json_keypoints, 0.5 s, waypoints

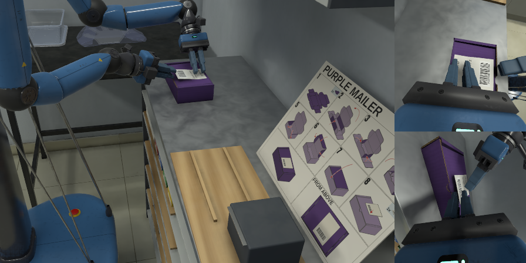R 473 50 81, 88 29 -36, 38 1 93, 10. L 575 66 78, 5 -71 -70, -100 -3 -5, 16. Base. Camera 249 -1126 637, 22 81 -55, 97 -24 4
{"right": {"points": [366.5, 15.4, 125.3, 467.0, 50.1, 67.5, 478.4, 50.4, 95.5]}, "left": {"points": [568.5, 151.8, 161.8, 557.2, 65.8, 77.0, 593.0, 67.0, 78.6]}, "base": [0.0, 0.0, 0.000]}

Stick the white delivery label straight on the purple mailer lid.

{"right": {"points": [353.8, -64.1, 154.1, 446.4, -29.6, 77.5, 473.2, -28.6, 142.4]}, "left": {"points": [567.8, 148.2, 165.4, 556.1, 62.9, 79.9, 591.6, 64.2, 81.2]}, "base": [0.2, 0.2, 0.000]}
